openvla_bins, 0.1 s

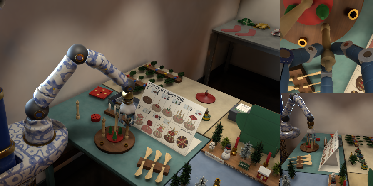R -70 175 1778, -3 85 52, 88 -23 43, 13, tips 0 -14 145, 14 8 146, -12 8 146. Base. Camera 1937, 9 -86 -51

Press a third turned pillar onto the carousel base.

128 128 128 128 128 128 36 128 124 129 131 130 128 124 131 128 128 128 128
